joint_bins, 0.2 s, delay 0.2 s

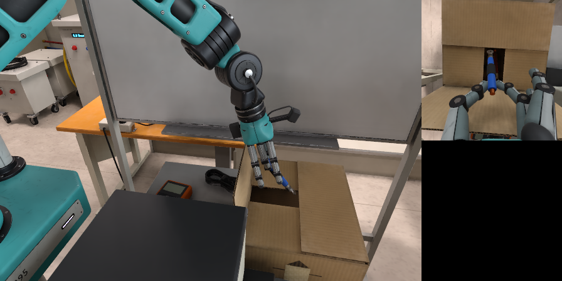R joints -40 47 94 10 23 117, 505 332 883, 31 4 -95, 12 -99 0, 8, tips 0 -12 121, 19 65 122, 0 11 122, -19 66 122. Camera 509 -192 1270, -21 82 -53, 97 23 -4

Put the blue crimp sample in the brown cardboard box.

131 139 117 126 129 127 0 128 128 128 128 128 128 128 128 128 128 128 128
